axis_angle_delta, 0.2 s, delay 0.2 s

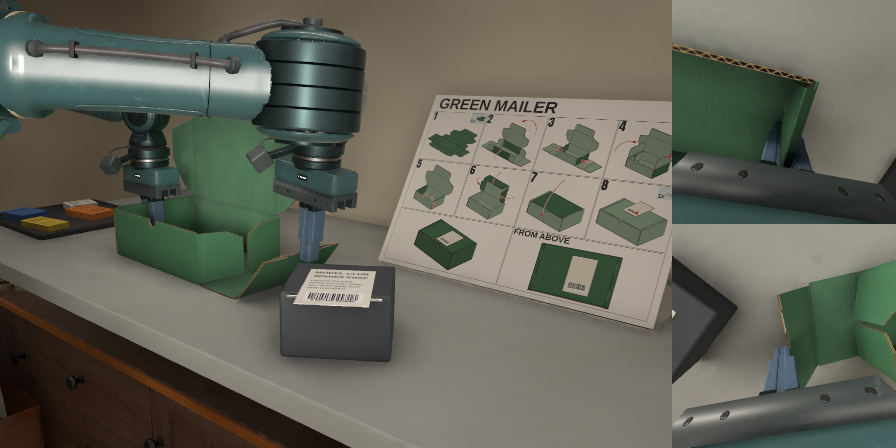R 480 -246 925, 0 11 -99, 3 99 11, 0. L 486 136 884, 0 0 -100, 4 100 0, 8. Base. Camera -121 -818 1159, 73 64 -23, 66 -75 0

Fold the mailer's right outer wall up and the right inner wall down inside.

right position: 0.0 6.1 -0.9; rotation: 1.00 0.05 0.08 3.3
left position: -0.1 -0.2 -0.3; rotation: -0.94 0.35 0.01 1.1; gripper: 0.5
base: 0.0 0.0 0.0
